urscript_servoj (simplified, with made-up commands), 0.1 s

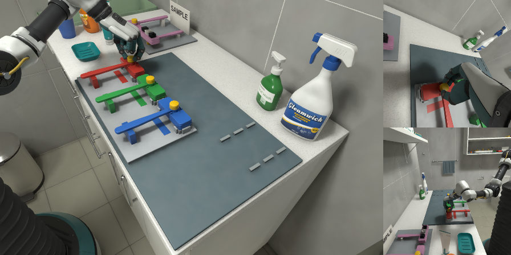R joints 39 -3 67 -38 -94 68, 577 -298 86, 0 1 -100, 30 -96 -1, 16, tips 14 31 124, 23 62 125, 5 62 125, -10 42 56, -22 41 51. Torso joints 449. Base. Camera -28 -716 485, 67 21 -71, 35 -94 4
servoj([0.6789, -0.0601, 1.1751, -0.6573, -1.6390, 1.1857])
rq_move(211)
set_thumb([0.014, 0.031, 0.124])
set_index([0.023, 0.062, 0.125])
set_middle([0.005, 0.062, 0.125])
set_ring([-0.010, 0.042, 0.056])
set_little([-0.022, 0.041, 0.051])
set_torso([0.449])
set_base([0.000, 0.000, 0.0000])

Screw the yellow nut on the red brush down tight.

servoj([0.8303, -0.0702, 0.8824, -0.6938, -1.7914, 1.6216])
rq_move(251)
set_thumb([0.017, 0.048, 0.118])
set_index([0.023, 0.055, 0.122])
set_middle([0.006, 0.054, 0.121])
set_ring([-0.011, 0.042, 0.056])
set_little([-0.021, 0.040, 0.051])
set_base([0.000, 0.000, -0.0001])
